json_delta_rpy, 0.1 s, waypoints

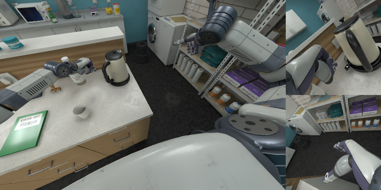R 509 -421 324, 78 24 -58, 4 -94 -33, 96, tips 15 -12 123, 21 106 124, 4 106 125, -13 107 122, -28 104 102. L 738 72 147, 30 -30 -91, -72 55 -42, 0, tips 21 -44 80, 18 -47 124, 7 -43 75, -10 -40 66, -22 -39 60. Base. Head -23 53. Camera 119 -29 565, 56 -23 -80, -39 -92 0

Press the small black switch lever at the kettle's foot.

{"done": true}
